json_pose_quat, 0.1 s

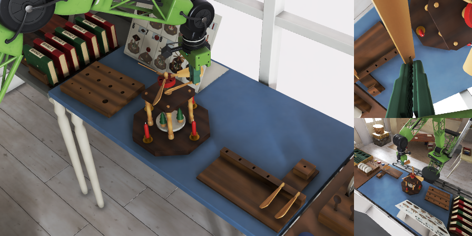R 907 79 1044, -2 0 -100, -1 100 0, 4. Base. Camera 418 -927 1950, 28 67 -68, 90 -44 -6
{"arm": {"position": [0.907, 0.079, 1.044], "rotation": [0.008, 0.006, -1.000, 0.000], "gripper": 0.004}, "base": [0.000, 0.000, 0.000]}

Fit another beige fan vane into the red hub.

{"arm": {"position": [0.882, 0.134, 1.037], "rotation": [0.017, -0.028, -0.999, -0.002], "gripper": 0.000}}
